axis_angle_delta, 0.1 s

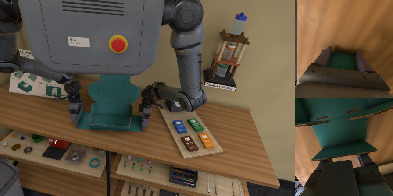R 328 -231 30, 0 0 -100, 100 -8 0, 76. L 363 185 31, 0 0 -100, 100 -8 0, 76. Base. Camera -571 -55 836, 81 -15 -57, -12 -99 10

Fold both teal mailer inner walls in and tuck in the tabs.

right position: 0.0 -0.6 -1.5; rotation: -0.87 -0.44 -0.23 0.1
left position: 0.0 0.4 -1.5
base: 0.0 0.0 0.0
